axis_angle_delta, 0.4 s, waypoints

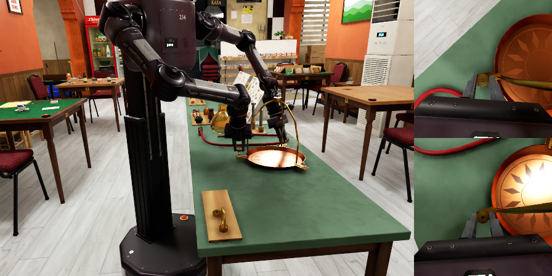R 328 158 63, -17 33 -93, 89 45 0, 24. L 409 425 44, 38 -4 -92, -7 -100 1, 25. Base. Camera 979 -826 492, -62 73 -31, 77 64 -3

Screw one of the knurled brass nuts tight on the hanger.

right position: -0.1 -0.1 -0.3; rotation: -0.20 0.25 0.95 0.5; gripper: 0.0
left position: 0.0 0.0 0.0; gripper: 0.0
base: 0.0 0.0 0.0
